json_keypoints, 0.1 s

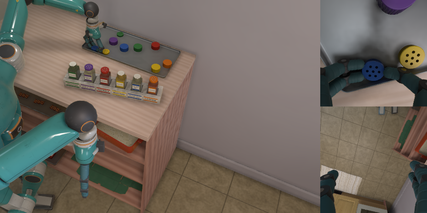R 509 -252 1150, 0 0 -100, 0 100 0, 126, tips 0 -75 146, 12 74 147, -12 74 147. L 346 580 882, 0 1 -100, 74 -67 0, 29, tips 0 24 128, 12 -22 130, -12 -22 130. Base. Camera 666 -685 1947, 3 65 -76, 100 5 8
{"right": {"points": [509.4, -252.3, 1270.2, 509.3, -325.2, 1150.1, 509.4, -179.1, 1150.2], "thumb": [0.0, -74.9, 145.6], "index": [11.5, 73.6, 146.7], "middle": [-11.5, 73.6, 146.7]}, "left": {"points": [345.7, 579.7, 1002.2, 364.3, 563.8, 882.2, 327.8, 596.8, 882.2], "thumb": [0.0, 23.9, 128.4], "index": [11.5, -22.4, 129.8], "middle": [-11.5, -22.4, 129.7]}, "base": [0.0, 0.0, 0.000]}

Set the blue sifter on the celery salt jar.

{"right": {"points": [509.6, -252.1, 1270.1, 509.5, -325.1, 1150.0, 509.6, -179.0, 1150.1]}, "left": {"points": [348.3, 576.0, 1018.2, 361.3, 564.9, 898.2, 335.8, 587.9, 898.2], "thumb": [0.0, 17.4, 126.4], "index": [11.5, -15.3, 127.7], "middle": [-11.5, -15.7, 127.6]}, "base": [-0.1, 0.0, 0.000]}
